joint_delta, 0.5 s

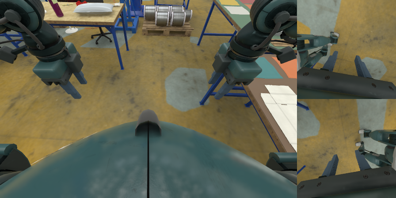R joints 99 61 -85 129 -78 97 -21, 340 -218 1141, 1 0 -100, -100 -1 -1, 50. L joints 115 61 -102 129 -75 91 -22, 338 222 1143, 0 1 -100, 100 1 1, 50. Torso joints 503. Base. Head 0 55. Camera 101 1 1420, 57 0 -82, 0 -100 0

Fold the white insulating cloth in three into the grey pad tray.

R500502500500500500499500 L500499500500500500502500 B663499417 E500500
